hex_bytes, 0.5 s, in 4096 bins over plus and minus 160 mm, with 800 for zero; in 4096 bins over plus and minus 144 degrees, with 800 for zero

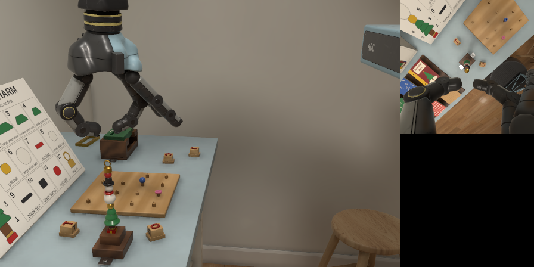R -166 221 681, -6 100 7, 83 1 56, 21, tips 0 -23 157, 30 124 157, 0 22 160, -30 125 157. Base. Camera 1261, 0 31 95, 100 0 0

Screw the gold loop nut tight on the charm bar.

7D183D79E82D883703ABE80077B81A80080080080088B80E800800800800800800
